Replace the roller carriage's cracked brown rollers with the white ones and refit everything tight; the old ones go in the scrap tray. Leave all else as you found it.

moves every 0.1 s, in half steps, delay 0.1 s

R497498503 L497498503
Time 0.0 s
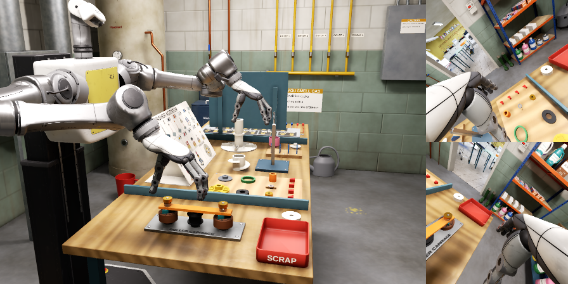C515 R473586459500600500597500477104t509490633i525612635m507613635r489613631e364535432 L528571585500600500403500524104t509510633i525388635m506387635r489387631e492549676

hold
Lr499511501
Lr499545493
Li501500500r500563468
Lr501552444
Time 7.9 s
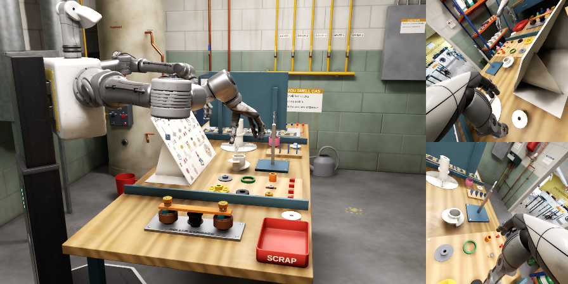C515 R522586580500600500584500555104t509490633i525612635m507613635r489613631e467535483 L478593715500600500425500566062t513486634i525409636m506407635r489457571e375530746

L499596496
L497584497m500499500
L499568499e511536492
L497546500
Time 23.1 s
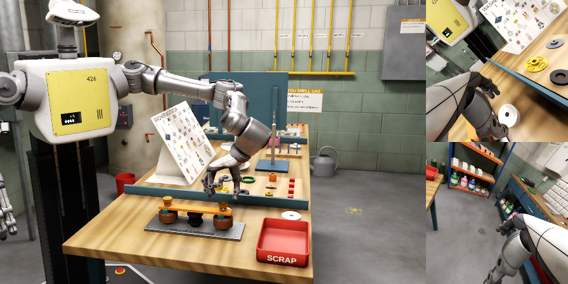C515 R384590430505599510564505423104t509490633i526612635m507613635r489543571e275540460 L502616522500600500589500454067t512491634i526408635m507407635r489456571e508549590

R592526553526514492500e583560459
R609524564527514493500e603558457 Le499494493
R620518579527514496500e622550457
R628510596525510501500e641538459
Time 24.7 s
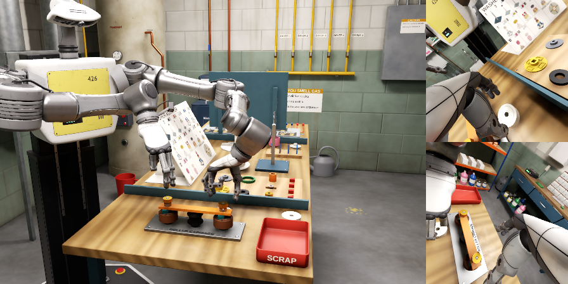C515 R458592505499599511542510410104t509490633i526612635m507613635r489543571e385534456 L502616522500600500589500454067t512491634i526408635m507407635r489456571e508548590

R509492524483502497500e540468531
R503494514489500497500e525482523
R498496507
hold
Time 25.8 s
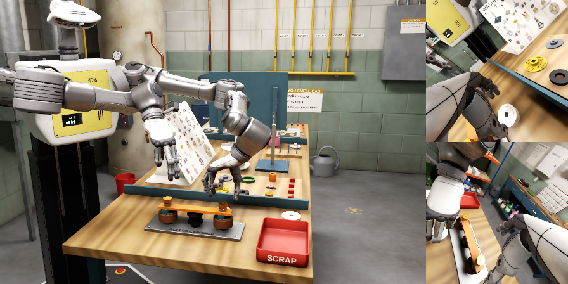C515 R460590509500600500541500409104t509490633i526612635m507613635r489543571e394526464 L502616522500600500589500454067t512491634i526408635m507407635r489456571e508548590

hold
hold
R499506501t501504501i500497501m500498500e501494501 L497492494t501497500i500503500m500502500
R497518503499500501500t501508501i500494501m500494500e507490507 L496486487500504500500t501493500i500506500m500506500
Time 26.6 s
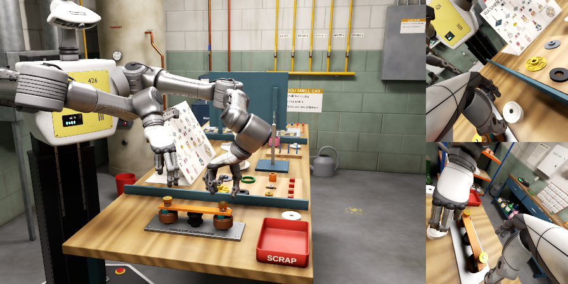C515 R460597509499600499541500409085t511501634i526602636m506604635r489543571e396526465 L502612518500600500586500450048t513481634i526417635m507416635r489456571e506546584

R497514500t502510500i500490500m500489500 L496442438500516500500t500498500i500504500m500503500e461438407
Rt502510500i500490500m500490500 L497444442499516499500t500501500i499501500m500501500e456436414
Rt502510500i500489500m500490500 L497456453499514499500t500495499i499502499m500504499r500500499e456454426
Rt502509500i500489500m500489500 L496468465500510497500t500500501i500501500m500501500r500500501
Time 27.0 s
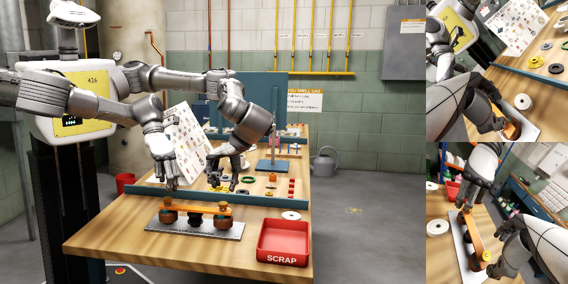C515 R460601509499600500541500409060t513514634i526589636m506589635r489543571e396528465 L502601505499600500580501440039t514478634i526422635m507423635r489456571e499535568

Rt500502500i500498500m500498500 L496492479500506497500t500499500r500500501
Rt501520496i499490498m500490497r500500498 L497510489500504500500t500492499i500504500m500503500r500500499
Rt500499500i500497500m500498500r500501500 L499518496t500499500i500499500m500499500r501500500
Rt500500501i500497500m500497500r500500501 L497518500i500499500
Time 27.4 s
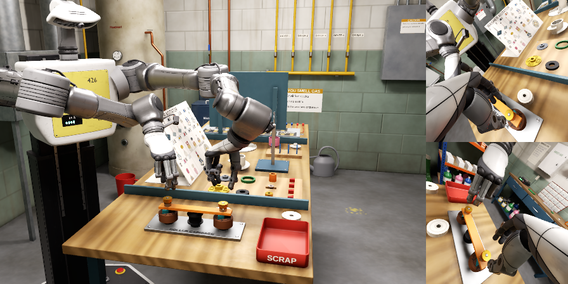C515 R460601509500600500541500409040t514524633i525580635m506580635r489543571e396528465 L502598499499600500576500435034t514475634i526424635m507425635r489456571e494532560

Rt500507499i500496500m500496500r501500500 Lr500500501
Rt503529492i499487497m500487496r500500497
Rt500502500i500499500m500499500r500500499 L497498503
Rt498487503i501506501m500505502r500500501
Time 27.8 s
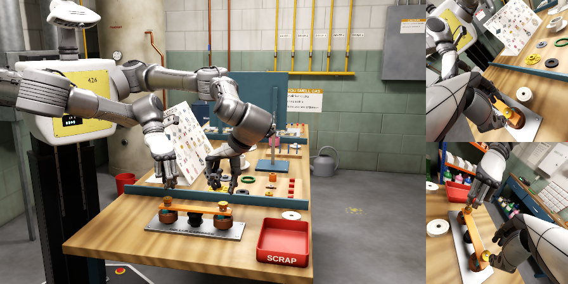C515 R460601509500600500541500409018t517537632i525571634m506572633r490544570e396528465 L502601499499600500576501435036t514475634i526423635m507423635r489457571e494534560

hold
Rr500500501
Ri500501500
hold
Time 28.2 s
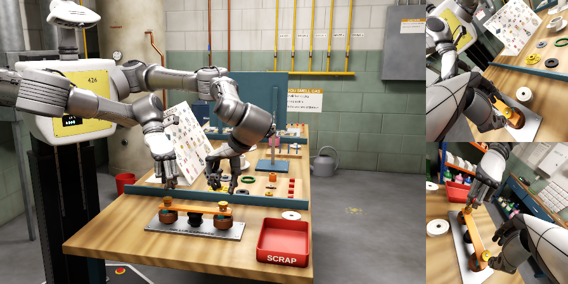C515 R460601509500600500541500409036t514525635i526577635m506577635r489544571e396528465 L502601499499600500576501435036t514475634i526423635m507423635r489456571e494534560

hold
hold
L496496501
L494496500
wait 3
R497504500 L497504503
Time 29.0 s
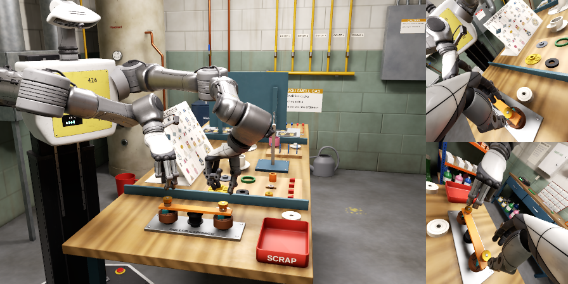C515 R460601509500600500541500409036t514524635i526577635m506577635r489544571e396528465 L501601499499600500576501435036t514475634i526423635m507423635r489456571e493534560

R497514500 L497514503
R497528503 L496528501500500497500
R497538503 L496538501
R497542500 L496542504
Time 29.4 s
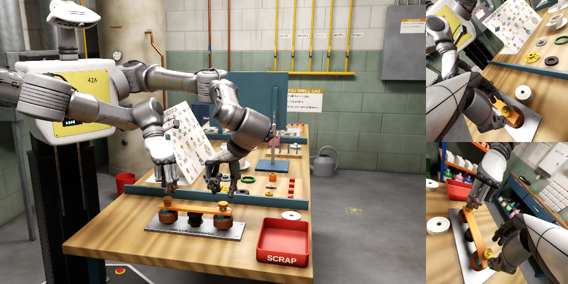C515 R460605509500600500541500409036t514524635i526577635m506577635r489544571e397530465 L501605498500600500576500435036t514476634i526423635m507423635r489456571e493536559

R497538500501502499500t501504500i500499500m500498500 L497538503t500498500i500501500m500501500
R497528500t501507500i500495500m500495500 L496528501t501494500i500505500m500505500
R499518501t502510500i500492500m500492500 L496518501t501491500i500508500m500508500e488512487
R497508503t502510500i500490500m500490500 L497506503t502490500i500510500m500510500e490504487
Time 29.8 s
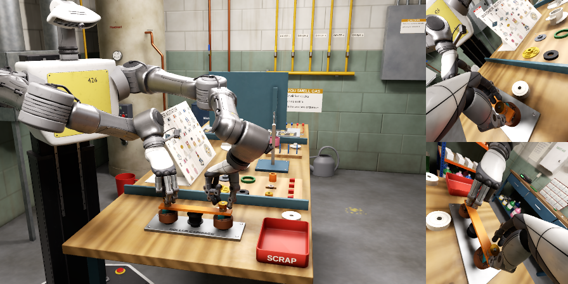C515 R460613509500600500540500408028t515529635i526574635m506573635r489544571e397536466 L501613499500600500576500435029t515472634i526426635m507426635r489456571e492541558

Rt500502500i500489500m500490500 Lt502490500i500510500m500511500
Rt501507497i499498499m500497498 Lt500495498i499502499m500502499r500500499
Rt502522492i498493497m500490495r500500498 Lt502480492i498508496m499508495r500500497
Rt504536484i497487494m499484491r500500497 L499500501t504466484i497514493m499514491
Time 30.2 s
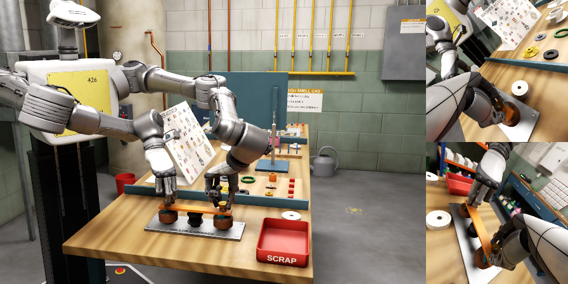C515 R460613509500600500540500408020t516532634i526568636m507569636r489544571e397537466 L501613499500600500576500435021t515468635i526431636m507431636r489456571e492541558

Rt504535485i498485494m499483492r500500497 Lt504465484i497517494m499516492r500500497
Rt502526490i498490496m500487494r500500497 Lt504465484i497519493m499517492r500500497
Rt503529488i498488496m500485493r500500497 Lt504465485r500500497
R497496500500492500500t502526490i498490497m500487494r500500497 L496496504500494500500t504465485r500500497
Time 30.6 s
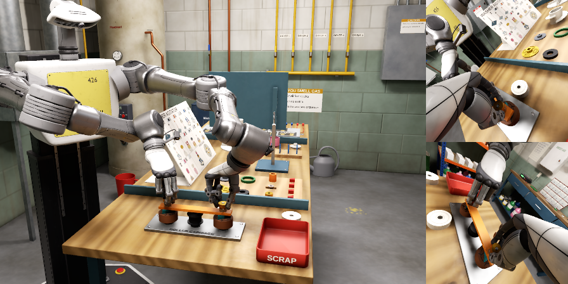C515 R460613509500600500540500408018t516534634i526567635m507569635r489544567e397537466 L501613499500600500576500435017t516465633i526432635m506432634r489456567e492541558

R497496500500456500500t502526491r500500497e475480477 L496496504500458500500t504465484m500515493r500499497
R497498500500416500500t502527489i498489496m499486493r500501497 L496496504500416500500t504465484r500499497
R497496500500396500500t503531487i498487495m499484493r500501497e426468443 L496496504499394501500t503465484r500499497e554494579
R496496499501390499500t504535485i497486495m499483492 L496496504499390501500t503465484m501514494
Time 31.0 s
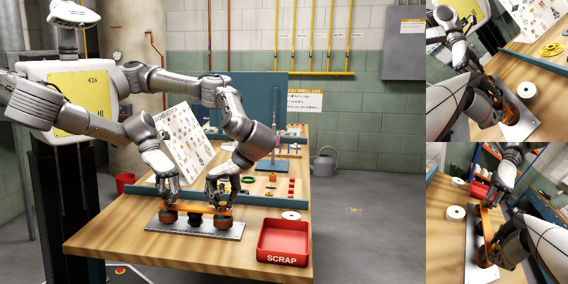C515 R460613509499600500572501431018t516534634i526567635m506569635r489544563e392534462 L501613499501600501595499469016t516466634i526432635m505434634r489455563e496541564

R496496499501390499500t504536483i497485494m499482491r500501498e420468452 L496496504499390501500t503465484r500499498e552482600
R497496497501390499500t504536484i498486495m500482492 L494496503499390501500t503466484i497517494
R497496497501388499500t503534485m500483492r499501499e461440485 L494496503497390500500t503468486m500513495r500498499e536462598
R499498499501392499500t503534485r499501499 L494496503497392500500t502470487i496515495m499512495
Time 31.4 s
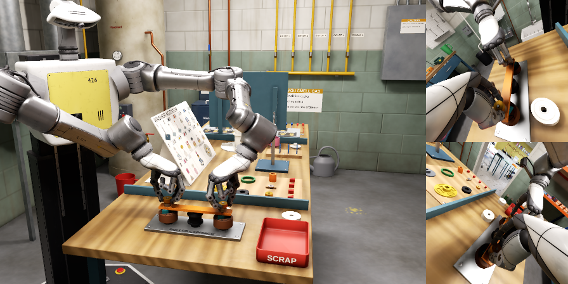C515 R459613509499600499600501503017t516534634i526567634m507569635r489545561e378527452 L501613499501600501589498546017t516466634i527432635m507433634r489454561e507536585

R499498499501410499500t503532487i498488496m499484493 L494496503497410503500t502471488i496514495m499511495e510438551
R500496500504430499500t502530487i498489496m500485493 L494498503496428501500t502473490i497513496m500510496
R500496500503440500500t502529488i498490496 L494498500497438500500t501474490
R500496500501444499500t502528489i498491497m499486494 L496496499497444500500t501474490m501509496
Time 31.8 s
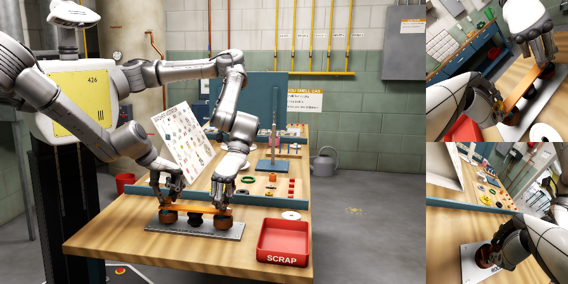C515 R459613509500600500580500560017t516534634i526566634m507569635r488546560e380510457 L501613499501600501546499589017t516466634i526432635m506433634r489453560e510523597

R500496500500452500500t502528489 L494496500499454501500t501475491i497512496e482440476
R500496500500460500500t502529489i498490497m499486494 L492498500499464501500t501476491m500508497
R501496501500464500500t502529489 L490498501499466501500t501476491
R501496501500466500500t502528489i498489496 L493498501497466500500t501476491i497511496
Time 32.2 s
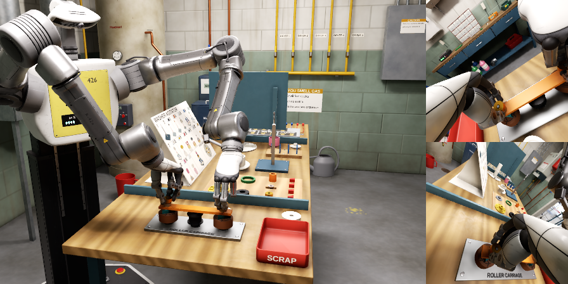C515 R459613509500600500556500583018t516534634i526567635m506569635r488546560e391498469 L501613499500600501516499599018t516467634i526432635m507433634r489453560e508512596

R501496501500464500500t502528489e535500533 L493498501499464499500t501474490i497512496m500509496
R500496500500468500500t501520493i499493498m500490496 L493496498500468500500t501481494i498509497m500507497
R500496500500482500500t500506499i500498500m500497499e514510509 L493496498499482501500t500495498i500503499m500502499
R500496503500498500500t500499500i500501500m500500499e502514493 L493496498497498500500t500501500i501500500m500499500
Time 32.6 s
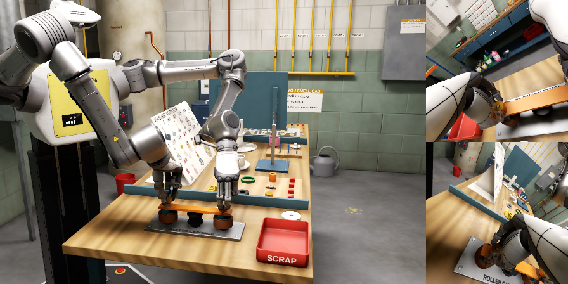C515 R459613509500600500536500593018t516534634i526567635m506569635r488546560e397496475 L501613499500600501492499600018t516467634i526432635m507433634r489453560e512524603

R499498501500512500500m500501500e489516480 L493498498500512500500i500499500
R497498500500522500500t500500499i500501500 L494498500500522500500m500499500
R497498500500526500500i500501500m500501500 L494498500500528500500t500500499i499498500
R499498501500528500500t500498500i500504500m500503500 L496498501500528500500t500502500i500496500m500498500
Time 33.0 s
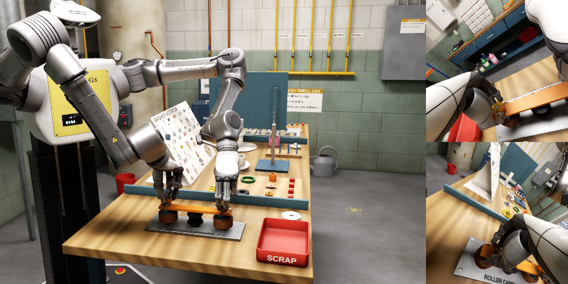C515 R459613509499600500545500589022t515531634i526569635m506571635r488546560e395498472 L501613499500600500502500600022t515469634i526431635m507430635r489453560e511522603

R499498501501528499500t499494500i500507500m500507500r500499504 L497498500500528500500t499505500i500494500m500494500r500502504e477434447
R497498500501528499500t499493500m500506500r501497507 L499498501501528499500t499505500i500496500m500493500r500501505e467424431
R497498500499526499500t499496500i500503500m500502500r501497507 L504496499500526497500t499503500m500497500r500501506
R496498501499530499500t500499500r500499506 L497496500500528497500r500501506e492496474
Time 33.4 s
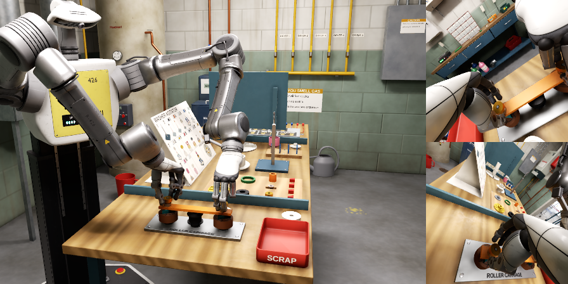C515 R459613509499600500562500578035t514525634i526575635m506577635r489544565e390500467 L501613499500600500523500597033t515474634i526425635m507424635r489454564e508510594

R497498503500538500500t500501500r500500504 L490498501501538499500e521568516
R497498503500546500500r500500503 L493498504503548500500r500502504e530604535
R500500503499550499500 L498498507501552501500e521596516
R499500501499554499500r500500501 L499498504501556501500
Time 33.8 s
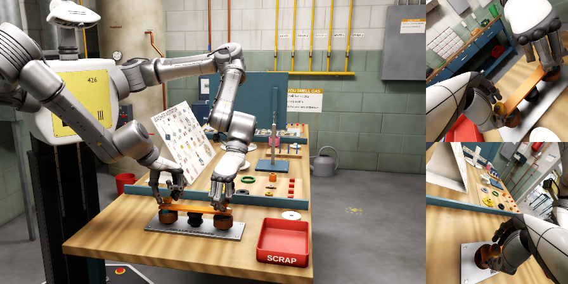C515 R459613509499600500582501557034t514525634i526575635m506576635r489543570e383506460 L501613499501600500550500587033t514474634i526425635m507425635r489456570e509517595

R496498499499574499500 L497498500501574501500
R496498499499594499500 L497500500501594499500
R499500501500606497500e516580499 L497500500500606500500e468558400
R500500503500608497500 L499500501503610500500
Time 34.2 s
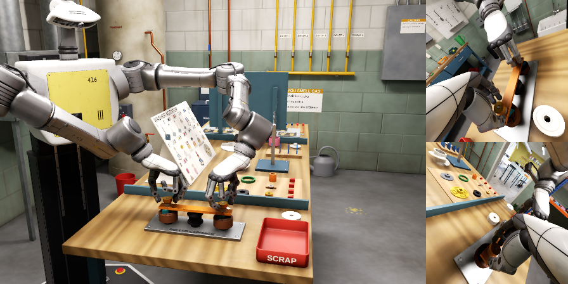C515 R459613509499600500600501502034t514525634i526575635m506576635r489543571e376523452 L501613499501600499589500545033t514474634i526425635m507425635r489457571e509533591

R500498503499608499500e567542538 L499498501503610500500
R499498504497608500500t500501500m500499500 L497498503503608497500t500499500i499501500m500501500
R500500506496608501500t501504500i500496500m500495500e584528558 L499498501503608497500t501496500i499504500m500504500e429516391
R499500504497600503500t501508500i500493500m500492500 L499500501503602497500t501492500
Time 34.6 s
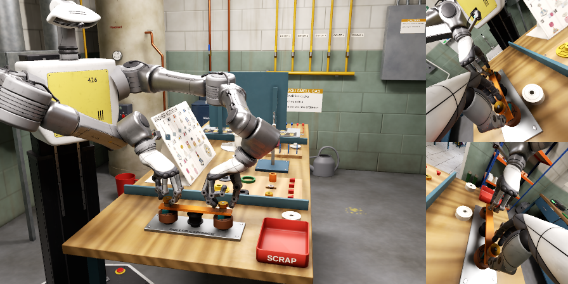C515 R459613509500600501572501430033t515526634i526575635m506575635r489543571e387533458 L501613499499600498595500469032t515474634i526426635m507425635r489457571e500539569

R499498504496564501500t501504500i500497500m500496500 L499498501503566497500t501496500i500504500m500504500
Rt500503500i499496500m500495500 Lt500497500i500504500m500504500
R500498503t500497500i499496500m501500500 Lt500502500i500499500m500504500
R500498503500500500500 Lt500496499i500502499m500501499
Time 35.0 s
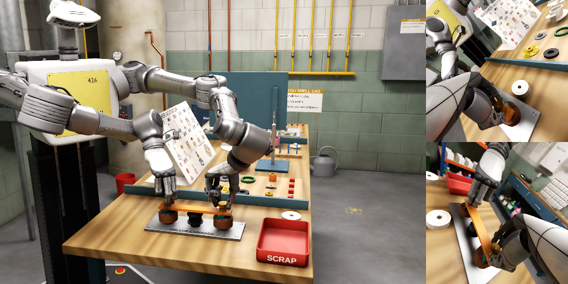C515 R459613509500600500540500409023t515530634i526570635m506569636r489543571e397537466 L501613499499600499576500435023t515469634i525429636m507431635r489457571e492541558

Rt500507498i500498499m500496498 Lt501485496i499507498m500505498r500499498
Rt502522494i499492497m499489496r500501497 Lt501483495i499509498m500507497r500500497
Rt504533488i498486495m499484493r500500497 L497496503t501481494i499511497m500509497r500500497
R499498501500476500500t502524492i498489496m499488495r500500497 L497496503501478499500t502479493i498512496m500510496r500500497
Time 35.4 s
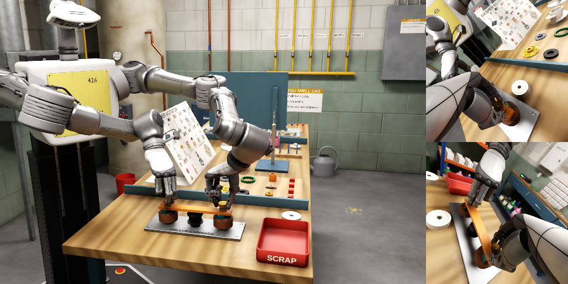C515 R459613509500600500540500408019t516533633i526568635m507569635r489544569e397537466 L501613498500600500576500435019t516466633i526430635m507432634r489457569e492541558

R499498501500434500500t501520494i498490497r500500497e458474465 L497498503500436500500t501480493r500500497e523496533
R497498500500404500500t501518494i499491497m500489496r500500497 L499498504499404499500t501480493r500500497
R497498500500392500500t501521493i499491497m500489496r500500497 L499496504500392500500t502478493i498512497r500499497
R497498500501390499500t501523492i499490497m500488495r500501497e420470449 L499496504499390501500t502476491i498513496m499510496r500499497e556486602
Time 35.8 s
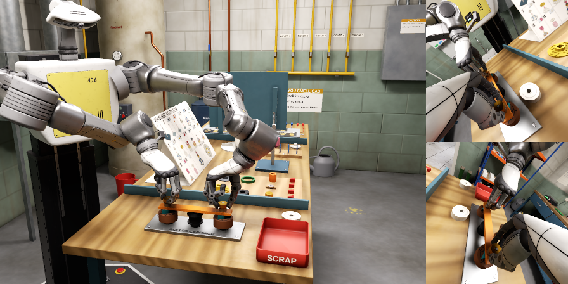C515 R459613509499600500579501439019t516533634i526567635m507569635r489544566e390533460 L501613499501600500598499479018t516467634i525431635m507433634r489456565e498539566

R497498500501390499500t502525491i498489496m499486494r500501497 L496496504499390501500t502475491r500499497
R497498500501390499500t502524492i498490497m500487495r500501497e448452475 L496496504497390500500t502475491r500499497e540464600
R497500500503390500500t501524492 L496496504496390501500t502476491m500509496
R497498500503402500500t501524492r500501498 L496496504496402501500t502476491m500508497r500499499e516436563
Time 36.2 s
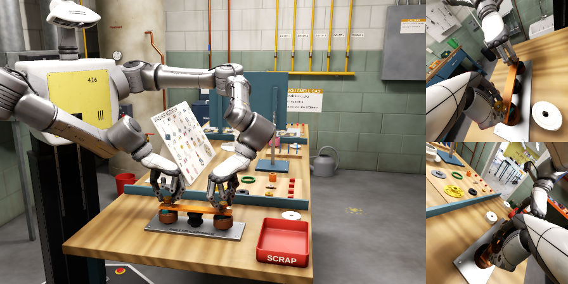C515 R459613509499600499599501514018t516533634i525567634m507568635r489545562e377525452 L501613499502600501584498555018t516467634i525431635m506434634r489455561e508534587

R497498500504422499500t501523492 L494498503497422503500t502476491r500499499
R497498500503438500500t501523492r500501499 L496498501497436500500t502476492
R497498500501444499500t501523492i499491497m499488495 L494498500497440500500t502477492
R499498501500454500500t501523492r500501500 L496498499499450499500t502477492
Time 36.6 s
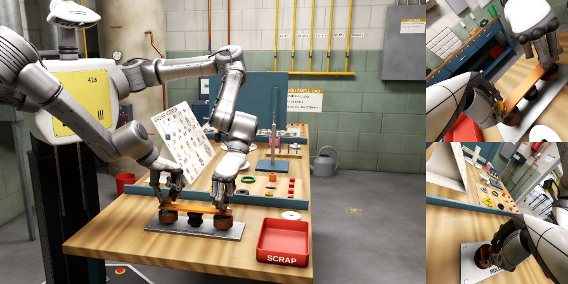C515 R459613509500600500577500564018t516533634i525567635m507568635r489546560e381507458 L501613499501600501542499591018t516467634i526431635m506434634r489454560e510519596

R499498501501466501500t501523492 L492498500500468500500t501476492e464424446
R497498500501474501500t501523492 L490498501500476500500t501476492
R499498501500476500500t501523492 L490498501499476501500t501476491e530560552
R500498503499476501500t500520493i498492497m500489495 L494498503497474500500t502475491i499511497m500507497e530572552
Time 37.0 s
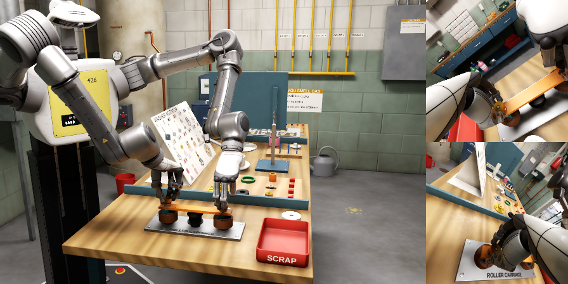C515 R459613509500600501558500581018t516533634i526567635m507568635r489547560e391498469 L501613499500600501518499598018t516467634i525432635m506434634r489454560e506507591

R499498501500476500500t501523492i498492497m500488495 L493498501497476500500t501476491
R499498501500478500500t501524492 L493498501497476500500t501476492
R497498500500478500500t501524491e522508517 L493498498500476500500t501477492i497512496
R497498500500476500500t500521493m499489496 L493498498500476500500t501479493i497511497
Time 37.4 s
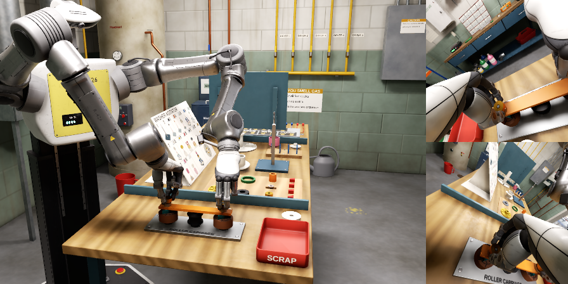C515 R459613509500600500544500590019t516533634i526567634m507568635r489547560e396496474 L501613499500600500500500600018t516466634i527431635m506433634r489454560e511519601

R497498500500484500500t500510497i499496499m500495498e513514504 L493496498499484499500t500490498i499505499m500503499
R499498501t500499500i500499500m500499500 Lt500500499i501500500m500499500
R499500501500508500500i500501500m500501500e492518483 L493498501500508500500t500501500i501500500
R499500501500520500500t500499500 L493498501500520500500i500499500
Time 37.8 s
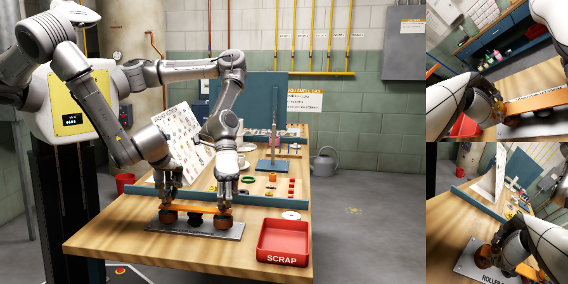C515 R459613509500600500536500593021t515531634i526567635m507569635r489547560e397497475 L501613499500600500492500600021t516468634i527431636m506432635r489454560e512523603

R497500500500526500500i500501500m500501500 L494498500500526500500m500500499
R497498500501528499500t500499500i500502500m500502500 L494498500500528500500t500501500i500498500m500499500
R496498501501526499500t499496500i500506500m500506500r500499502 L496498501500528500500t499505500i500495500m500495500r500501502
R496498501500526500500t499495500i500507500r500498505 L486504500501530501500t499506500m501494501r500501505e462418420
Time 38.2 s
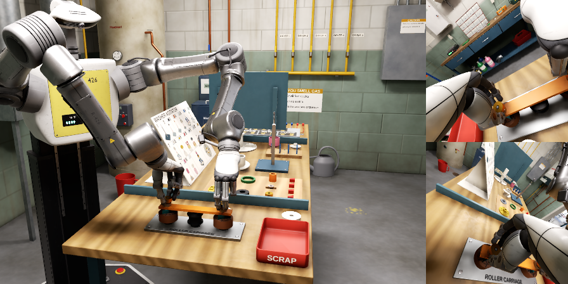C515 R459613509500600500552500585025t515529634i526569635m507571635r489547560e393498470 L501613499500600500510500599024t515470634i527429636m506430635r489454560e510517600

R496498501499526499500t499497500i500504501r500497507 L494500497500526500500t499504500i499497500m501495500r500501507e432384380
R497498500499528499500m500501500r500498507 L507490496497524497500m501498500r500501506e431404391
R497498500501530499500r500499505 L506486497497526497500r500501505e462460437
R500498503500534500500r500500503 L493500510503536500500t500499500r500501504e492510472
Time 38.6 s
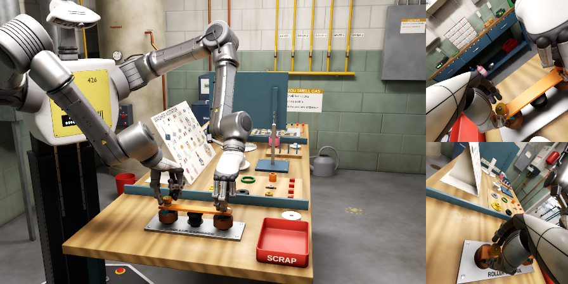C515 R459613509499600500568500573034t514526634i526575636m507576635r489544568e388501465 L501612498501600498530502596034t514475634i526425636m507424635r489456568e500499583

R500498503500538500500r500500502 L496506510504538501500e502526482
R497498503499538499500i500501500 L498506507503538500500e503532480
R497500500499538499500 L497502503503538500500r500500501e500528480
R497500500500544500500 L496500501501544501500e499534476
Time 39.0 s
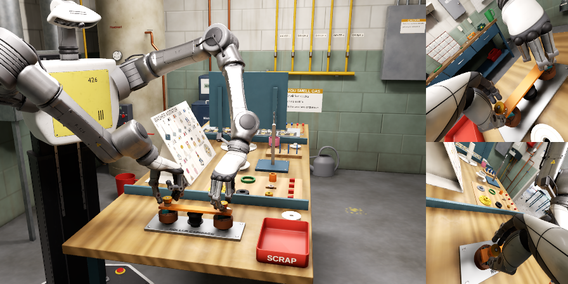C515 R459613509499600500585501552034t514526634i526575636m507576635r489543571e381508457 L501613499501600499554500584033t515474634i526425636m507424635r489456571e500501580

R497498503500568500500 L496498499500570500500e502558468
R497498503499594499500 L497498500500594500500e505588459
R499498501499606499500 L499500501501606501500e498608449
R500500503499608499500 L501502501501608501500e486616442
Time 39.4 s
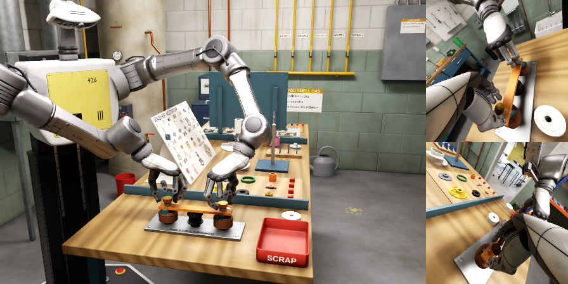C515 R459613509499600501600501500034t514526634i526576636m507576635r489543571e376522452 L500612499501600499590500543033t515474634i526425636m507424635r489456571e500511575

R500500503499608499500 L500502503501608499500e472616430
R500498503497608500500t500501500i500497500m500497500 L500500503501606499500t500498500i500503500m500501500
R499498504496608501500t501505500i500494500m500495500 L499500501503606500500t501495500i500506500m500505500
R499498504496596501500t501508501m500495500 L496498499503598500500
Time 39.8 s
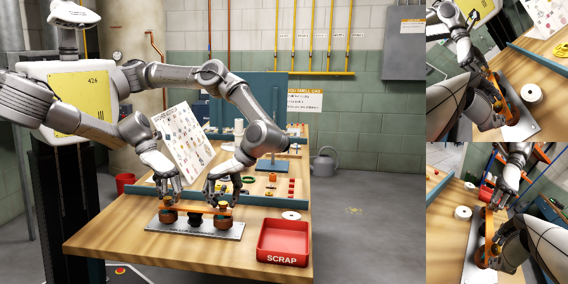C515 R460613509500600502570501429032t515526634i526574636m507574636r489543571e388532458 L502613499500600499594500467031t515473634i526427636m507425635r489456571e496530563

R499500504497558500500t501504501i500494500m500494500 L493498498501560499500t501496500i500506500m500504500
R499500504499520501500t500501500i500496500m500495500 L493498501501520499500t501496500i500501499m500504500
R499500501499500501500t500506498i499496499m500497499 Li500501499m500499500
R500500503499486501500t501517494i499493497m499493496r500500497 L497500503500486500500t500496499i499505499m500501500
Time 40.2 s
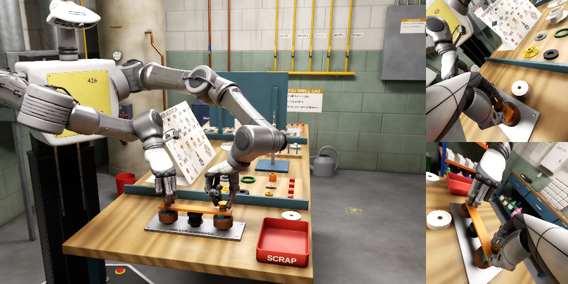C515 R460613509500600500541500409022t515530635i526568636m507570636r489543571e397537465 L501613499500600500576500436022t515469634i526430636m507430635r489456571e488534553

R497498503500450500500t502525491i498489496m499489494e474480475 L497500503500450500500t501489497i499509498m500505498r500500497
R497498503500414500500t502523492r500500497 L497498503500414500500t501487496i498510498m499507498
R497498500500396500500t502523492i498488496m500488495r500500497e426468443 L496498504500396500500t501489497m499504498r500500497
R497496500501390499500t502523492r500500497 L497498506497390500500t501486496m500504499r500500497
